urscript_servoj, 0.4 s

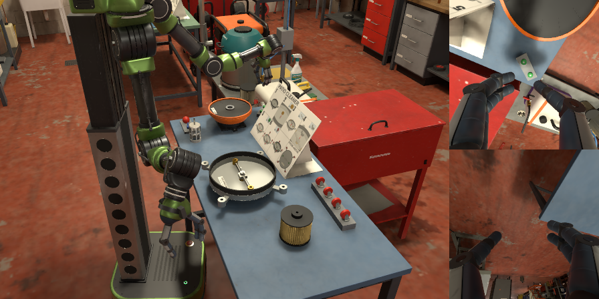R joints 64 7 113 -32 -93 -109, 256 -672 241, 22 -20 -96, 74 67 3, 75, tips 0 -46 145, 12 45 147, -12 46 146. L joints 25 33 71 -41 -108 -89, 562 522 207, 0 0 -100, -61 79 0, 31, tips 0 24 146, 12 -23 147, -12 -23 147. Torso joints 802. Base. Camera 383 -1490 1099, -1 84 -55, 100 0 -2
servoj([1.1137, 0.1306, 1.9688, -0.5625, -1.6167, -1.9050]) # right
rq_move(103) # right
set_thumb([0.000, -0.046, 0.145]) # right
set_index([0.012, 0.045, 0.147]) # right
set_middle([-0.012, 0.046, 0.146]) # right
servoj([0.4385, 0.5703, 1.2330, -0.7207, -1.8819, -1.5571]) # left
rq_move(193) # left
set_thumb([0.000, 0.024, 0.146]) # left
set_index([0.012, -0.023, 0.147]) # left
set_middle([-0.012, -0.023, 0.147]) # left
set_torso([0.802])
set_base([0.000, 0.000, 0.0000])

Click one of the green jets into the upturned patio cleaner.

servoj([1.1160, 0.1266, 1.9611, -0.5610, -1.6056, -1.9000]) # right
rq_move(102) # right
set_thumb([0.000, -0.047, 0.145]) # right
set_index([0.012, 0.046, 0.147]) # right
servoj([0.4396, 0.5701, 1.2225, -0.7182, -1.8724, -1.5498]) # left
rq_move(194) # left
set_torso([0.760])
set_base([0.000, 0.000, -0.0005])
